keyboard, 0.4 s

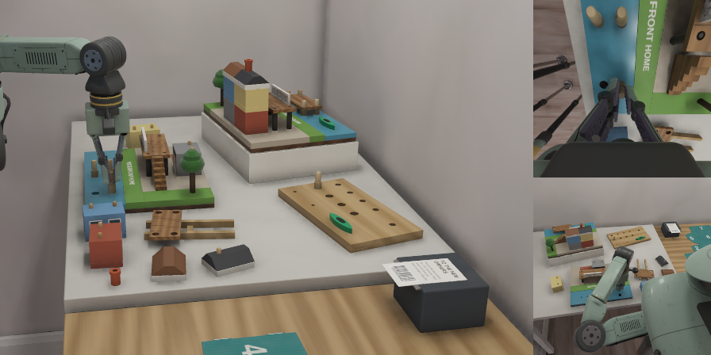R -310 581 1542, 0 100 4, 98 -1 21, 9. Base. Camera 645, 1 36 93, 100 -2 0

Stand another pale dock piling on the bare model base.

> f9 x2
